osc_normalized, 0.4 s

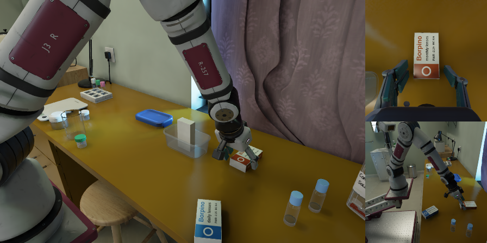R 849 -240 30, 46 -3 -89, -6 -100 1, 80. Camera 303 -481 455, 67 58 -46, 65 -76 -1

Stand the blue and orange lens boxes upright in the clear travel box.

[0.000, 0.003, -0.004, 0.000, 0.000, 0.000, 0.17]
